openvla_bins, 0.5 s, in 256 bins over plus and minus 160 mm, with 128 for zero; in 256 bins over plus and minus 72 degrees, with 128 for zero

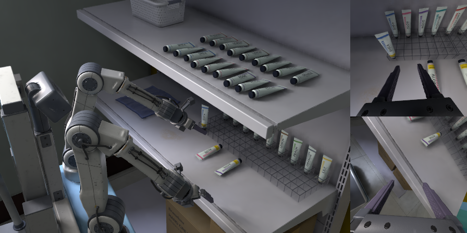R 81 298 1338, 38 42 82, 92 -24 -30, 80. L 103 53 1620, 57 32 75, 63 42 -66, 48. Camera 1862, 0 -84 -54

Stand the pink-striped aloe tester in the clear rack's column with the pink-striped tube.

128 128 128 128 128 128 255 146 156 97 122 128 138 154
